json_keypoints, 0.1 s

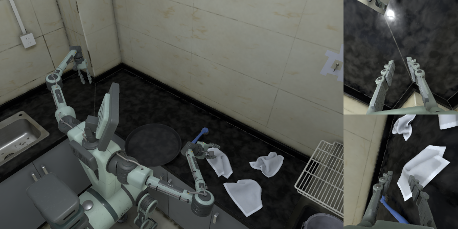R 584 -362 816, 76 -24 -60, -63 -7 -77, 48. L 488 690 888, 0 -13 -99, -64 76 -10, 37. Camera -326 -827 2027, 56 48 -68, 65 -76 -1
{"right": {"points": [493.2, -333.2, 888.3, 606.0, -359.8, 842.2, 563.0, -364.6, 789.8]}, "left": {"points": [488.1, 705.6, 1007.1, 469.9, 711.3, 885.2, 506.8, 667.8, 891.2]}}

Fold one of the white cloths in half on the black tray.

{"right": {"points": [514.2, -315.3, 901.0, 614.7, -331.9, 829.8, 564.7, -347.4, 792.2]}, "left": {"points": [488.0, 705.8, 1007.1, 469.8, 711.4, 885.2, 506.6, 667.8, 891.2]}}
